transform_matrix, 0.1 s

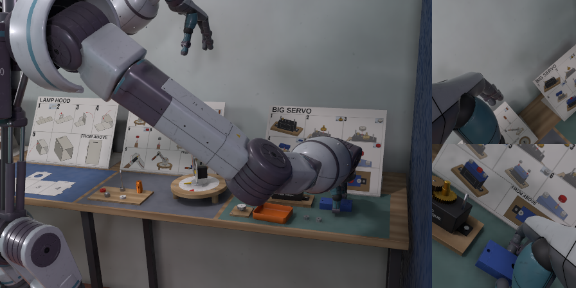R 699 -564 0, 0 0 -100, 98 22 0, 28, tips 24 24 135, 25 89 134, 9 56 79. L 636 -94 513, 0 0 -100, -100 0 0, 119, tips 21 14 152, 30 -130 154, 6 -130 154. Base. Camera -727 -1016 704, 80 51 -31, 52 -85 -5
right matrix: -0.221 0.975 -0.004 0.699 0.975 0.221 0.004 -0.564 0.005 -0.003 -1.000 0.000; gripper: 0.028; thumb: 0.024 0.024 0.135; index: 0.025 0.089 0.134; middle: 0.009 0.056 0.079
left matrix: -0.001 -1.000 -0.001 0.636 -1.000 0.001 0.001 -0.094 -0.001 0.001 -1.000 0.513; gripper: 0.119; thumb: 0.021 0.014 0.152; index: 0.030 -0.130 0.154; middle: 0.006 -0.130 0.154
base: 0.000 0.000 0.000

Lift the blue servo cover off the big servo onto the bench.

right matrix: -0.222 0.975 -0.005 0.699 0.975 0.222 0.004 -0.564 0.005 -0.004 -1.000 -0.001; gripper: 0.034; thumb: 0.023 0.019 0.139; index: 0.024 0.095 0.137; middle: 0.009 0.055 0.083
